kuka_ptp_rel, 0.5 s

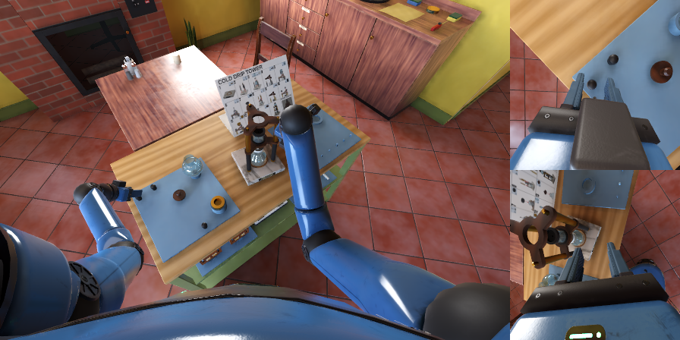R joints -19 23 110 -13 -108 -135, 590 -90 340, 45 -7 -89, -49 -85 -18, 45. L joints 48 20 63 28 -69 -66, 509 541 75, 49 -10 -86, -20 -98 0, 40. Torso joints 784. Base. Head 3 57. Camera 100 3 917, 54 3 -84, 5 -100 0

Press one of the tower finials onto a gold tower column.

R: PTP_REL {A1 0.09, A2 -0.09, A3 0.18, A4 0.07, A5 -0.04, A6 -0.06}
L: PTP_REL {A1 -0.21, A2 2.72, A3 -11.67, A4 1.31, A5 8.08, A6 -4.49}
